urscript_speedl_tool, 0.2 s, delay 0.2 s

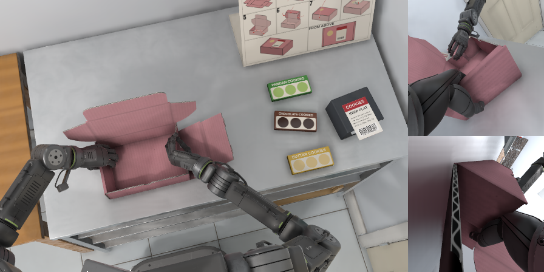R -79 1341 397, -21 29 93, -97 1 -22, 0, tips 14 37 103, 17 47 106, 5 46 107, -11 38 103, -24 41 91. L -289 1377 327, 10 100 2, -97 10 -24, 20, tips 12 -26 103, 17 -57 104, 4 -61 104, -10 -63 102, -23 -61 92. Base. Camera 1402, 0 96 29, 100 0 0

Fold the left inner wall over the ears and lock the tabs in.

speedl(in_tool([0.000, 0.000, 0.000, 0.00, 0.00, 0.00]), a=5) # right
rq_move(253) # right
set_thumb([0.000, 0.000, 0.000]) # right
set_index([0.000, 0.000, 0.000]) # right
set_middle([0.000, 0.000, 0.000]) # right
set_ring([0.000, 0.000, 0.000]) # right
set_little([0.000, 0.000, 0.000]) # right
speedl(in_tool([0.001, 0.011, 0.003, -0.10, 0.00, 0.00]), a=5) # left
rq_move(255) # left
set_thumb([0.001, -0.015, -0.004]) # left
set_index([0.000, 0.007, 0.000]) # left
set_middle([0.000, 0.009, -0.003]) # left
set_ring([0.000, 0.008, 0.000]) # left
set_little([-0.001, 0.006, 0.000]) # left
set_base([0.000, 0.000, 0.00])
